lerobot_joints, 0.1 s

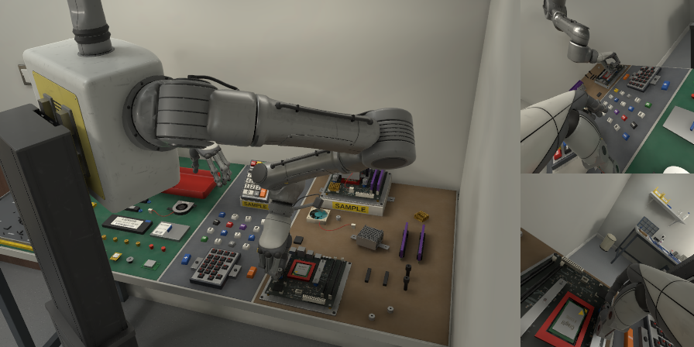R joints 65 43 -109 125 88 -73 -112, 306 -195 36, -2 0 -100, -91 -42 1, 6, tips 17 34 122, 19 67 124, 7 47 80, -11 44 71. L joints 27 72 -65 140 58 -42 -11, 378 192 133, 0 0 -100, -14 99 0, 104, tips 9 10 133, 25 -112 135, 7 -113 135, -11 -113 131. Torso joints 906. Base. Camera -307 -903 880, 54 67 -51, 75 -66 -7
{"right_j1.pos": 65.1, "right_j2.pos": 42.6, "right_j3.pos": -109.3, "right_j4.pos": 124.5, "right_j5.pos": 88.1, "right_j6.pos": -72.9, "right_j7.pos": -112.0, "right_grip.pos": 6, "right_thumb_x.pos": 17.0, "right_thumb_y.pos": 34.5, "right_thumb_z.pos": 122.3, "right_index_x.pos": 18.7, "right_index_y.pos": 67.4, "right_index_z.pos": 124.0, "right_middle_x.pos": 6.6, "right_middle_y.pos": 46.8, "right_middle_z.pos": 80.0, "right_ring_x.pos": -10.6, "right_ring_y.pos": 43.6, "right_ring_z.pos": 70.9, "left_j1.pos": 27.0, "left_j2.pos": 71.9, "left_j3.pos": -64.7, "left_j4.pos": 139.5, "left_j5.pos": 57.5, "left_j6.pos": -41.8, "left_j7.pos": -11.2, "left_grip.pos": 100, "left_thumb_x.pos": 8.8, "left_thumb_y.pos": 9.9, "left_thumb_z.pos": 133.1, "left_index_x.pos": 24.9, "left_index_y.pos": -112.5, "left_index_z.pos": 134.8, "left_middle_x.pos": 6.5, "left_middle_y.pos": -112.6, "left_middle_z.pos": 135.3, "left_ring_x.pos": -11.3, "left_ring_y.pos": -113.2, "left_ring_z.pos": 131.3, "t1.pos": 906.5, "forward.pos": 0.0, "left.pos": 0.0, "turn_left.pos": 0.0}

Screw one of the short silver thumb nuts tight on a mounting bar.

{"right_j1.pos": 68.9, "right_j2.pos": 34.0, "right_j3.pos": -117.4, "right_j4.pos": 127.8, "right_j5.pos": 78.3, "right_j6.pos": -82.7, "right_j7.pos": -123.5, "right_grip.pos": 6, "right_thumb_x.pos": 16.9, "right_thumb_y.pos": 34.8, "right_thumb_z.pos": 122.2, "right_index_x.pos": 19.1, "right_index_y.pos": 67.1, "right_index_z.pos": 124.0, "right_middle_x.pos": 7.0, "right_middle_y.pos": 47.1, "right_middle_z.pos": 80.1, "right_ring_x.pos": -10.6, "right_ring_y.pos": 43.8, "right_ring_z.pos": 70.6, "left_j1.pos": 26.9, "left_j2.pos": 71.9, "left_j3.pos": -64.7, "left_j4.pos": 139.6, "left_j5.pos": 57.5, "left_j6.pos": -41.8, "left_j7.pos": -11.2, "left_grip.pos": 100, "left_thumb_x.pos": 8.8, "left_thumb_y.pos": 9.9, "left_thumb_z.pos": 133.1, "left_index_x.pos": 24.9, "left_index_y.pos": -112.5, "left_index_z.pos": 134.8, "left_middle_x.pos": 6.5, "left_middle_y.pos": -112.5, "left_middle_z.pos": 135.3, "left_ring_x.pos": -11.3, "left_ring_y.pos": -113.2, "left_ring_z.pos": 131.3, "t1.pos": 906.4, "forward.pos": 0.1, "left.pos": 0.0, "turn_left.pos": 0.0}
